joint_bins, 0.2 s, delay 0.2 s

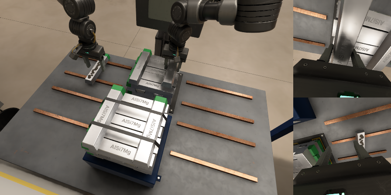R joints 117 39 -117 121 -71 13 -10, 459 -271 206, 0 0 -100, -1 -100 0, 70. L joints 112 7 -104 137 -67 7 38, 333 82 186, 0 0 -100, -1 -100 0, 54. Torso joints 789. Base. Camera 936 121 788, -54 -15 -83, -29 96 2

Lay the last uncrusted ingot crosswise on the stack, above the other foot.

128 128 128 128 128 128 128 161 123 126 124 127 127 121 127 101 128 128 128 128
